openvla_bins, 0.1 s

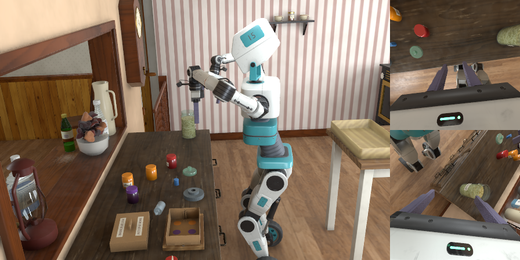R 94 -198 2338, -18 98 -9, -80 -20 -57, 128. L 10 -57 1963, 5 93 35, 0 -35 94, 49. Base. Camera 837, -5 -94 -35

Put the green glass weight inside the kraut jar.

119 140 127 108 151 131 255 124 145 113 128 123 125 92 128 128 128
